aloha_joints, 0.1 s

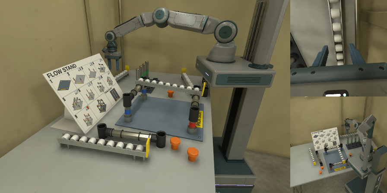R joints 24 75 24 43 -25 66 -77, 740 -190 871, 0 0 -100, 94 -33 0, 50. Torso joints 591. Base. Camera 487 1030 1227, 2 -90 -43, -100 -2 0
[0.414, 1.306, 0.415, 0.749, -0.444, 1.146, -1.343, 0.45, 0.591, 0.000, 0.000, 0.000]

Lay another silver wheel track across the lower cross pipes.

[0.452, 1.381, 0.402, 0.725, -0.452, 1.097, -1.395, 0.45, 0.591, 0.000, 0.000, 0.000]
